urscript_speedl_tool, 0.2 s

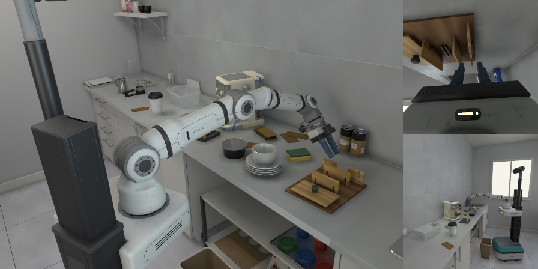R 493 658 1194, 40 78 -48, 78 -1 63, 30. Base. Camera 758, -3 41 91, 100 6 0

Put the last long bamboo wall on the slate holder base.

speedl(in_tool([0.021, 0.003, 0.025, 0.00, 0.00, 0.00]), a=5)
rq_move(185)
set_base([0.000, 0.000, 0.00])
